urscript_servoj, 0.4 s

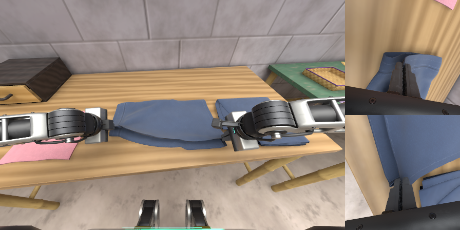R joints 100 61 -118 141 -123 69 170, 346 -199 847, 34 4 -94, 93 10 34, 3. L joints 76 71 -99 138 -144 73 -6, 398 252 844, 56 6 -82, 82 9 57, 3. Torso joints 355. Base. Head 0 48. Camera 119 0 1226, 67 0 -74, 0 -100 0
servoj([1.7417, 1.0701, -2.0600, 2.4531, -2.1408, 1.2125, 2.9680]) # right
rq_move(248) # right
servoj([1.3324, 1.2332, -1.7239, 2.4036, -2.5198, 1.2697, -0.0994]) # left
rq_move(247) # left
set_torso([0.355])
set_base([0.000, 0.000, 0.0000])
set_head([0.0011, 0.8389])

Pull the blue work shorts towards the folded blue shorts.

servoj([1.6278, 1.0826, -2.0203, 2.4606, -2.2266, 1.2277, 2.9835]) # right
rq_move(242) # right
servoj([1.2873, 1.2306, -1.7535, 2.4084, -2.6023, 1.2564, -0.0579]) # left
rq_move(243) # left
